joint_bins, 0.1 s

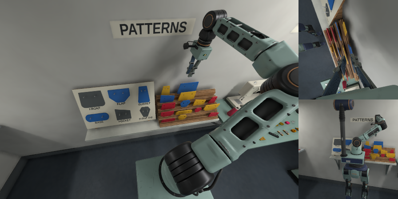R joints 76 60 100 84 -61 94 -77, 510 -240 406, 13 1 -99, 99 -1 13, 19. Torso joints 437. Base. Head -10 48. Camera -3 121 772, 66 -12 -74, -18 -98 0

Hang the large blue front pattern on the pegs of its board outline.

125 133 122 121 124 126 121 35 128 128 128 128 128 128
